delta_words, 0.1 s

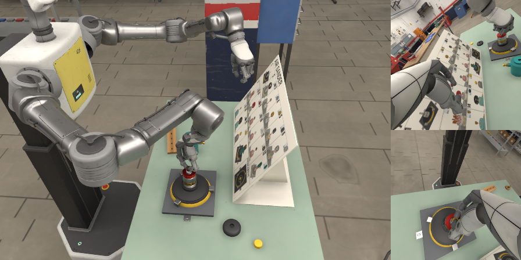R -57 780 686, 5 93 -37, -64 31 70, 3, tips 17 36 122, 20 61 122, 7 49 68, -11 46 60. L 149 656 1046, 0 100 0, -42 0 91, 15, tips 16 -29 122, 18 -72 124, 7 -47 80, -11 -44 71. Base. Camera 910, -3 66 75, 100 4 0

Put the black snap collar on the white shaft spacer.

R right 1 up 1 near 1 tipaway 0 close 3t503528487i503479488m500499501r500500500 L right 1 close 1t500500500i500500500m500500500r500500500 B500500500
